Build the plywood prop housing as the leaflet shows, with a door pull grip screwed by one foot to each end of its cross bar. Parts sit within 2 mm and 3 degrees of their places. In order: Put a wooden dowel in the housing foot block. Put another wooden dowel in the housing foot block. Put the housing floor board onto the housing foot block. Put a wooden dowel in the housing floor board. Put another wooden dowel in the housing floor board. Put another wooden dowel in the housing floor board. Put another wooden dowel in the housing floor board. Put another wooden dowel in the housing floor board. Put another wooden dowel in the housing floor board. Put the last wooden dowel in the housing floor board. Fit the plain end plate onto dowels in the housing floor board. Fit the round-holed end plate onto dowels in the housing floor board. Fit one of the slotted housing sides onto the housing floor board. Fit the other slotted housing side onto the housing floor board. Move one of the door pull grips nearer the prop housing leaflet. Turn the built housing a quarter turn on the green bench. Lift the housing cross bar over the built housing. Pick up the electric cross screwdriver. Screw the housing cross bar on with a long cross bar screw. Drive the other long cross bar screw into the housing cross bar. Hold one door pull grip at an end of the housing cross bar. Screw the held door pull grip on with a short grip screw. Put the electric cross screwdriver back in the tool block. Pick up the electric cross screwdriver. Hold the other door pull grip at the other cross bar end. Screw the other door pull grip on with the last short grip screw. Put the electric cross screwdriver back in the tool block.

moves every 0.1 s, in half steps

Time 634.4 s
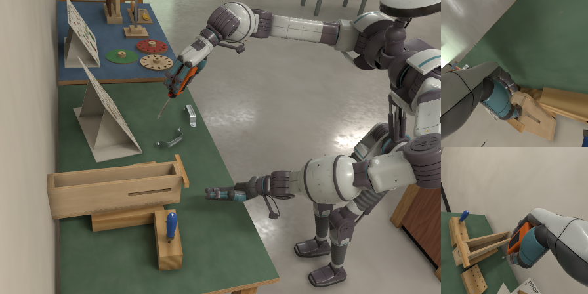C536 R487659543468594490446473421036t514530652i530584655m506588654e558646673 L522743510401509486504433426037t522471653i530413655m506414655e657646458

R500488500 L454510593531480485500t500498500i500505500m500505500
Re502494504 L456510597531480485500t500497500i500504500
R500498500498500501500 L458510598531482485500t500497499i500504499
L460504601531480485500t500499500i500501500
L464504601532480483500t500498500i500502500m500501500
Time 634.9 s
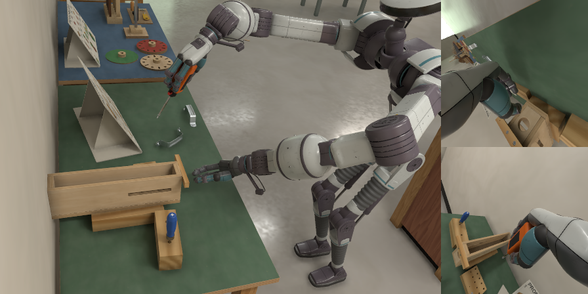C536 R487659543468594489446472420036t514530652i530584655m506588654e558645674 L511746534408527473512454412028t522467653i530418654m506418655e634643471

L465500603532480483500t500492498i500506499m500503499e425482565
L466498601530480483500t500499500i500501500m500501500e426484569
L467496602528480484500t500501500i500498500m500499500e433486568
L471498601529480482500e437490568
L472494600529478482500e441486571
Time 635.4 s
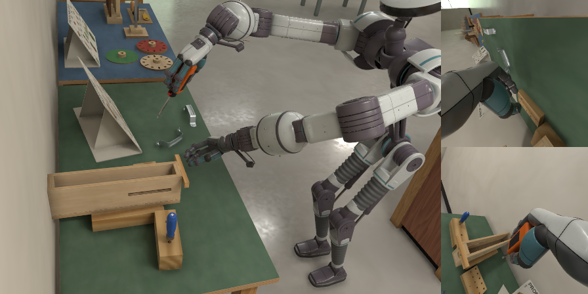C536 R487659543468594489446472420036t514530652i530584655m506588654e558645674 L504747558418547468522474406027t522465653i530418654m506418654e615639489

L473494595527478483500e445486571
L475494596527478483500e450488571
L475492592527478483500e454488571
Rt507537488 L474490590527478483500e456486574
L474492585527476483500
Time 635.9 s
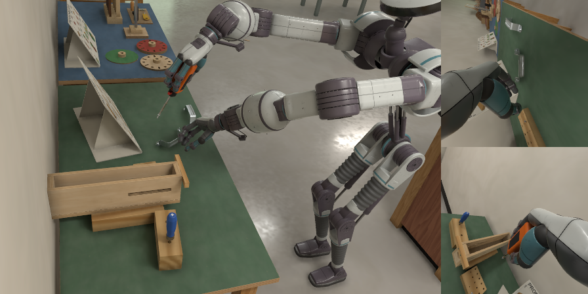C536 R487658543468594489446472420036t514530652i530584655m506588654e558645674 L497746581434567466539492408028t522466653i530417654m506418654e602636507

L475492583526476481500
L475492577524476482500e471512556
L475492572523474482500e477532544
L476500565524474480500e482548535
L472498558522474481500e484554532
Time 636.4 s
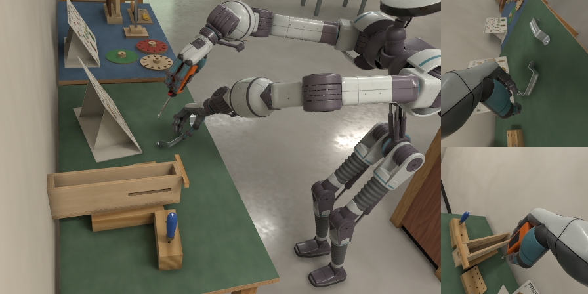C536 R487659543468594489446472420036t515530652i530584655m506588654e558645674 L491745603458586470561502421028t522466653i530417654m506418654e595640522

L471502551522474481500e486560531
L474510543520472482500e487550537
R501496502 L474510534518474482500
L481512525515476484500
L489514514511480486500
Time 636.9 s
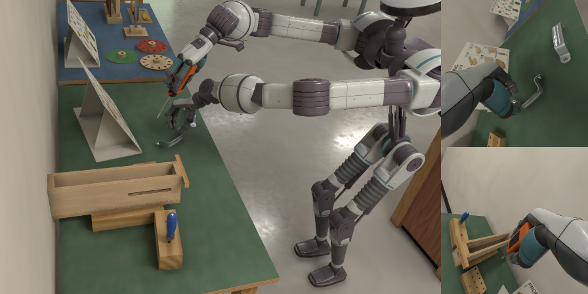C536 R487659543468594489446472420036t515530652i530584655m506588654e558645674 L486748612480595477578502437028t522466653i530417654m506418654e591650532

L494514505508486489500
L496506500505492496500
L497502499502496499500
L500500500502498499500
hold
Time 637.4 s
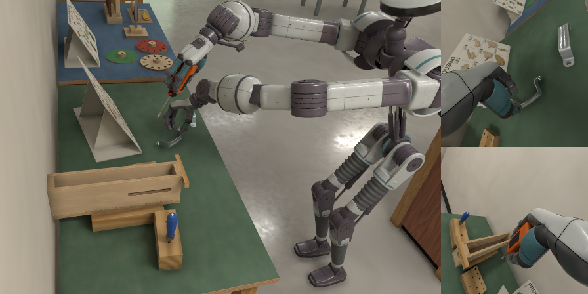C536 R487659543468594489446472420036t515530652i530584655m506588654e558645674 L485750613485597479582500442028t522466653i530417654m506418654e590653535

hold
hold
hold
L501522502
L501544502e498524514
L501558502e499532516
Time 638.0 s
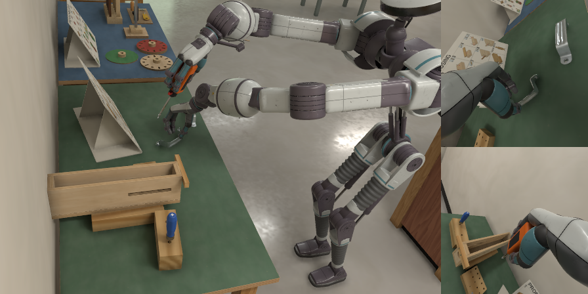C536 R487659543468594489446472420036t515530652i530584655m506588654e558645674 L485756613485597479581500442028t522466653i530417654m506418654e590656536

L497548499e499528512
L501540502498502501500
L502528499
L500512500
Rt505537488 L502508499
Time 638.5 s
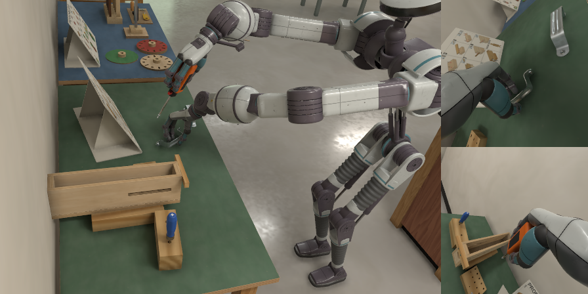C536 R487658543467594489446472420036t515530652i530584655m506588654e558645674 L485764613485596479581500441028t522466653i530417654m506418654e590661538

hold
hold
Lt500499500i500501500m500502500
Lt500496500i500504500m500505500
hold
Li500504500m500505500
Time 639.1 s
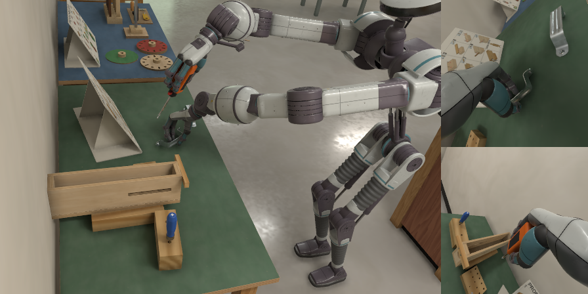C536 R487659543468594489446472420036t515530652i530584655m506588654e558645674 L485764613484596479581500441021t522462653i530421654m506422654e590661538

Lt500497500i500505500m500505500
Lt499497500m500505500
Li500505500m500505500
Lt500497500i500505500m500505500
Lt500497500i500505500m500505500
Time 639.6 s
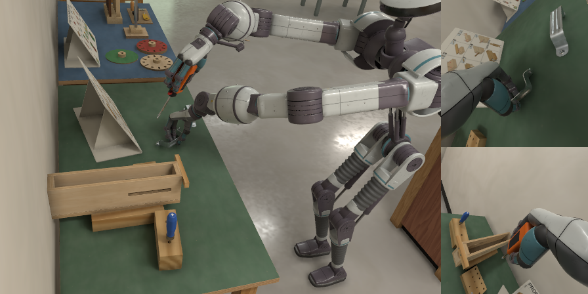C536 R487659543468594489446472420036t515530652i530584655m506588654e558645674 L485764613485596479581500441010t521459653i530428655m506429655e590661538

Lt500496500i500505500m500505500
Lt500496500i500505500m500505500
Lt500501500i500505500m500501500
Lt500496499i500503499m500502499
Lt501487496i500507497m500505497
Lt502477492i500512494m501507496
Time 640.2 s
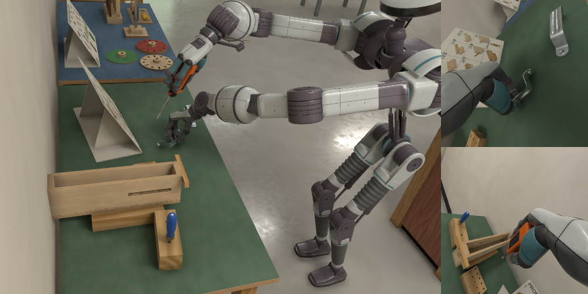C536 R487659543468594489446472420036t515530652i530584655m506588654e558645674 L485764613485596479581500441003t521456653i530433654m505433655e590661538

Lt503475491i499514494m501508496
Li499515494m501509496
hold
hold
hold
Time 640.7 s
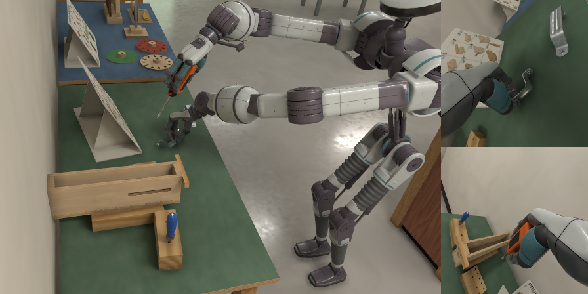C536 R487659543468594489446472420036t515530652i530584655m506588654e558645674 L485764613484596479581500441002t522455653i530433654m506434654e590661538

L500486500
L500468500
L500442500
L502426499504498498500e500452482
L503420496513494498500e505454469
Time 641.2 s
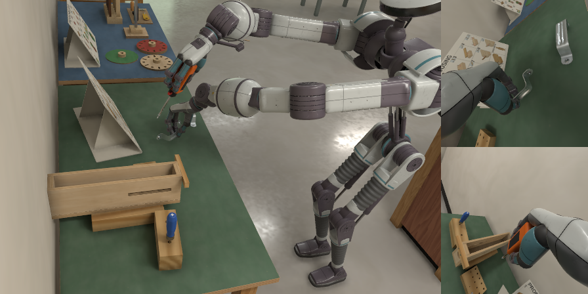C536 R487659543468594488446472420036t515530652i530584655m506588654e558645674 L485752613485597480581501442002t522455653i530433654m506433654e590655536

L504428489522490496500e511468455
L507444477530486492500
L509454467534484492500
L514462455535484494500
L519468447535484494500
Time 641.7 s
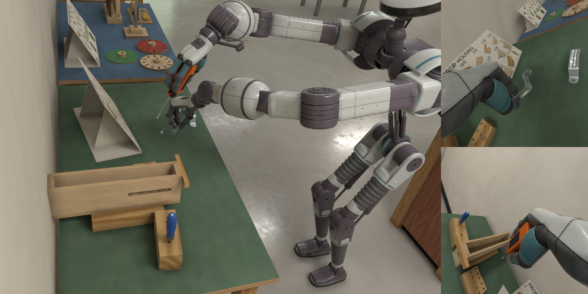C536 R487659543468594488446472420036t515530652i530584655m506588654e558645674 L488739606491599505589511455002t522455653i530433654m506433654e596652520

L523470438537484493500e544510412
L528474433537484493500e549512412
L530476428535484494500e555516411
L533482424535484494500e560524411
L533482422535484494500e565524413
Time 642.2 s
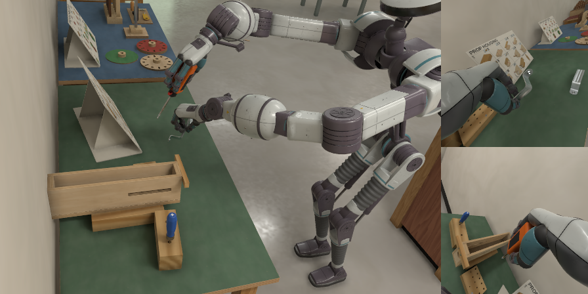C536 R487659543468594488446472420036t515530652i530584655m506588654e558645674 L495732590492594534595518473002t522455653i530433654m506433654e609655497

L536486418535484494500e569526418
L539488419537484493500e572528423
R504498500 L542492420537484493500e576530428
R519514502502498508500 L544502421535484494500e577538434
R537526502502496517500 L542504422536484496500e581546439
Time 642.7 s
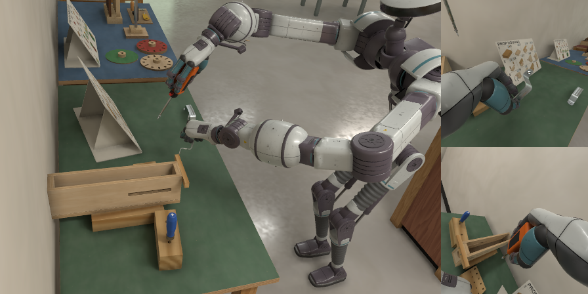C536 R489660543464593489448470420036t515530652i530584655m506588654e558646675 L505729570489579560598518493002t522455653i530433654m506433654e628662477

R559546507500494527500 L545512427536486496500e585562446
R574558511500492533500 L546518429536486496500
R585566515499490536500 L544524435535486494500
R587568516499490536500 L543530437535486494500
R586568517500492533500e519566549 L538538446534486497500e582596491
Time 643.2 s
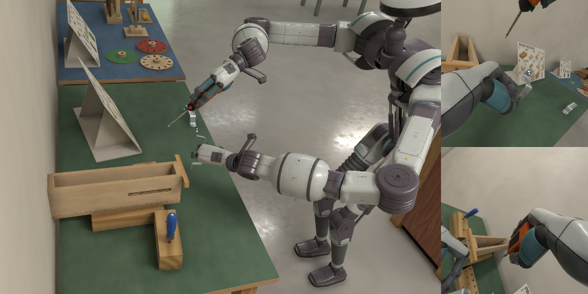C536 R508675546439578484465456417036t515530652i530584655m506588654e561661689 L516734553483558580598513511002t522455653i530433654m506433654e650681467

R582566514502492532500e519564540 L534544450534486497500
R579564511500492533500e520570533 L528546456532486498500
R579572508500492533500e524580526 L522554458533488495500
R578576505501492535500t504537488i499475491m501485495e527584520 L507548463534488497500
R576578501502492537500e534588515 L490540469532486498500
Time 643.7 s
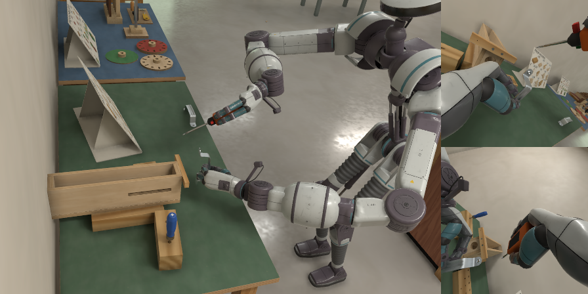C536 R528692548420556479487448416036t514530652i529584655m507588654e567680698 L520744543474534590597505526001t522455653i530433654m506434654e667706471

R575592499502490537500e539598512 L474534475525488497500
R571594499500490538500e545598514 L457516481515494499500
R563602501500490538500e549596514 L455504489
R556604502499490540500e553592514 L465500492
R549600505500492538500e553580514 L480500494
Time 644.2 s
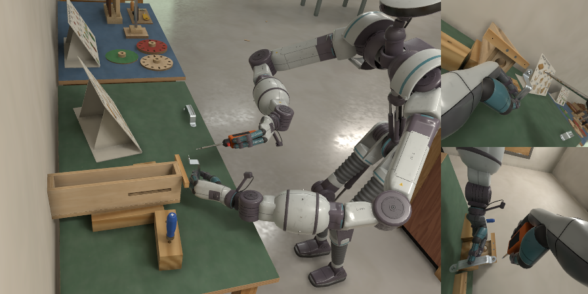C536 R544716548408526471511448416035t514530652i529584655m507588654e578705701 L511747538471526592596502530001t522455653i530433654m506434654e663716480

R542586504501492530500e545562511 L490500498
R529560504500494522500e530540508 L495498498
R517540503501496515500
R507522501500498509500
R504510500
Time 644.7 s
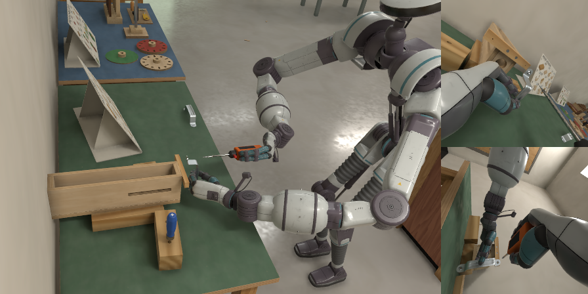C536 R549728549406511468523450416035t514530652i529584655m507588654e586715703 L509747538471526592595502530001t522455653i530433654m506434654e661716480

R503504501
hold
hold
hold
R488498497 L494498496
R477498493 L488496493501500497500
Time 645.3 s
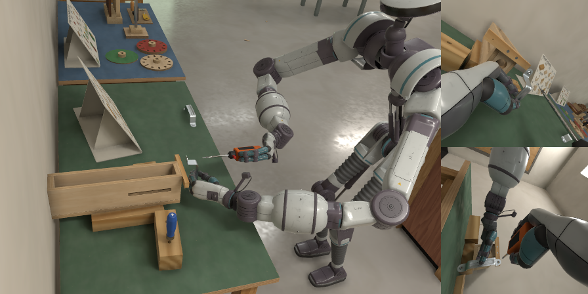C536 R548728549406511468523450416035t514530652i529584655m507588654e586716703 L509746538471526592595502530001t522455653i530433654m506434654e661716480

R470498492 L483494493
R470500492500498500500e489490492 L483494493
R470500492e489488492 L485496492500498500500
R470498492e491490491 L486494494
R470498492e493494490 L491496495
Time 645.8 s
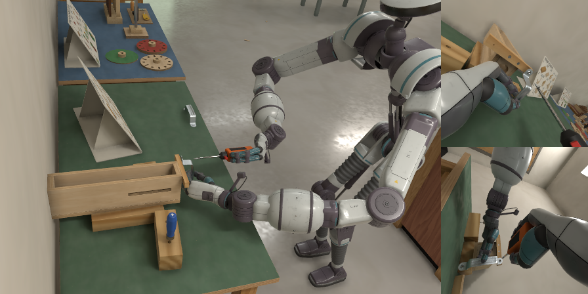C536 R540729546406511467523450417035t514530652i529584655m507588654e584714701 L505745536470526592595500531001t522455653i530433654m506434654e657715481

R470498492e493494490 L497498499501500497500
R472498493t506536488e493494490
R475496494e493494490 L500496500500500500500
R485500496e495496494
hold
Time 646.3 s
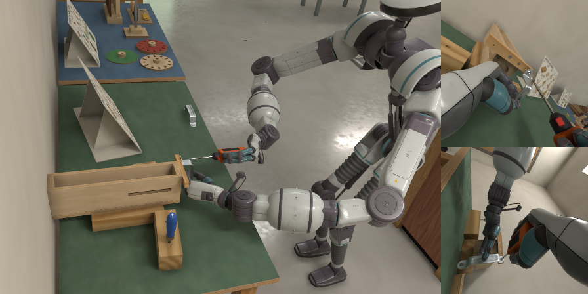C536 R534729545406511467523450417036t514530652i529584655m507588654e583713699 L505745535471526592595499531001t522455653i530433654m506434654e657714481

R502498499
hold
hold
R497498499 L500500500
R493496499 L497500499
R490496498
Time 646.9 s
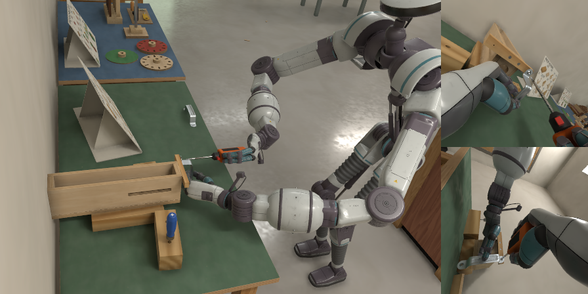C536 R533728544406511467523450417036t514530652i529584655m507588654e582712699 L504745535471526592595499531001t522455653i530433654m506434654e657714481

R490496498 L500498500
R491498495
R491498495
R490500498
R490500498
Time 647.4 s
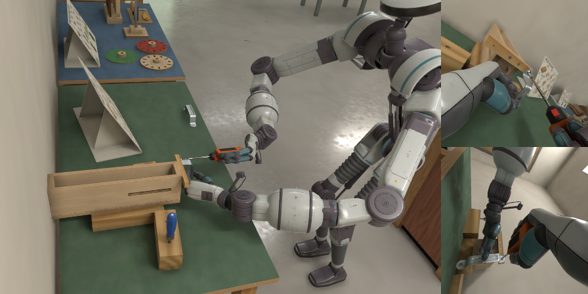C536 R531728543406511467524450417036t514530652i529584655m507588654e582712698 L504745535471526592595500531001t522455653i530433654m506434654e657714481

R490498498
R490498498
R490498498
R489498496
R489498496
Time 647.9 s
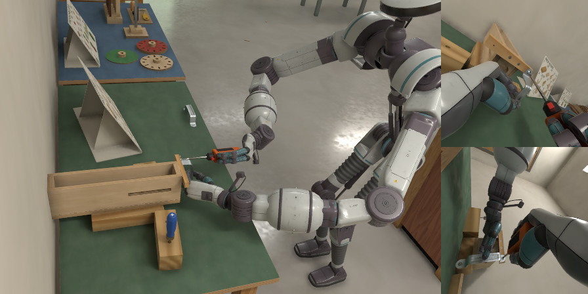C536 R528728543406511467523450417036t514530652i529584655m507588654e582712696 L504745535471526592595499531001t522455653i530433654m506434654e657714481

R490498498e493494495
R501498502
hold
hold
hold
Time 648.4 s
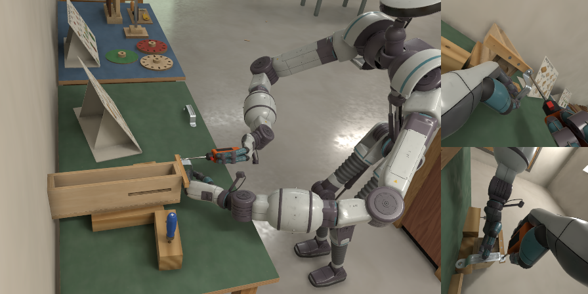C536 R528728543406511467523450417036t514530652i529584655m507588654e581712696 L504745535471526592595499531001t522455653i530433654m506434654e657714481

hold
hold
R490500498
R481502498
R480500501
